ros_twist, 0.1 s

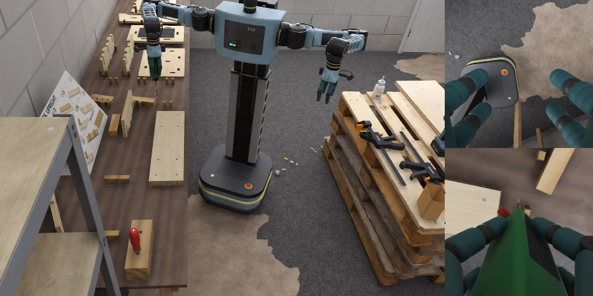R 327 -368 240, 0 -1 -100, -80 -59 1, 18, tips 19 -17 130, 19 17 130, -19 17 130, -19 -18 130. L 289 434 281, 0 0 -100, 99 -14 0, 54, tips 19 35 131, 19 -35 131, -19 -35 131, -19 35 131. Base. Camera 1722 444 1105, -73 -23 -65, -34 94 5

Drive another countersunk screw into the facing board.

right_twist: {linear: {x: 0.046, y: 0.231, z: -0.035}, angular: {x: 0.00, y: 0.00, z: 0.00}}
right_gripper: {position: 0.003}
right_thumb: {thumb_x: 0.000, thumb_y: 0.000, thumb_z: 0.000}
right_index: {index_x: 0.000, index_y: 0.000, index_z: 0.000}
right_middle: {middle_x: 0.000, middle_y: 0.000, middle_z: 0.000}
right_ring: {ring_x: 0.000, ring_y: 0.000, ring_z: 0.000}
left_twist: {linear: {x: 0.003, y: 0.003, z: -0.002}, angular: {x: 0.00, y: 0.00, z: 0.00}}
left_gripper: {position: 0.055}
left_thumb: {thumb_x: 0.000, thumb_y: 0.000, thumb_z: 0.000}
left_index: {index_x: 0.000, index_y: 0.000, index_z: 0.000}
left_middle: {middle_x: 0.000, middle_y: 0.000, middle_z: 0.000}
left_ring: {ring_x: 0.000, ring_y: 0.000, ring_z: 0.000}
cmd_vel: {linear: {x: 0.000, y: 0.000}, angular: {z: 0.00}}
